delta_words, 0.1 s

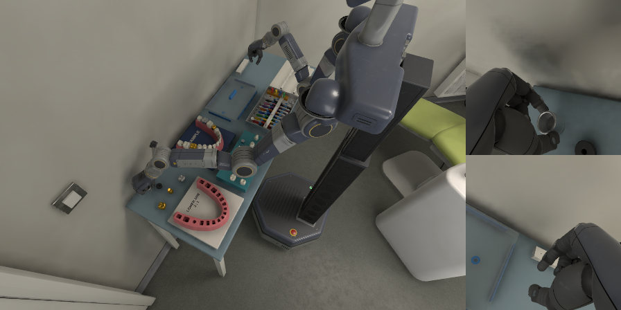R 119 852 1153, 0 100 0, -82 0 57, 9, tips 14 29 125, 16 64 126, 6 44 74, -10 41 66, -21 39 59. L -370 966 451, 0 100 0, 95 0 30, 14, tips 15 -27 125, 15 -67 125, 7 -44 65, -10 -41 58, -22 -41 52. Base. Camera 1025, 0 84 54, 100 0 0

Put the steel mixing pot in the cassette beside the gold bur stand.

R right 0t500501499i500500500m500500500r500500500l500500499 L up 23 close 14t501493499i501507499m500500500r499499499l500501500 B500500500
